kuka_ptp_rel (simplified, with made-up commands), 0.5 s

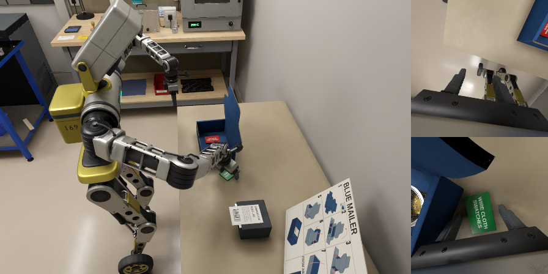R joints 83 37 -113 88 74 -44 28, 527 -151 15, 30 19 -93, 53 -85 0, 83. L joints 114 70 -122 130 91 -78 57, 329 270 150, 0 0 -100, 0 -100 0, 60. Torso joints 446. Base. Camera 267 -887 945, 15 72 -68, 98 -20 0

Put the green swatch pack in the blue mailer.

R: PTP_REL {A1 0.01, A2 0.15, A3 0.01, A4 0.07, A5 0.03, A6 0.01, A7 -0.14}
R: GRIP(44.3)
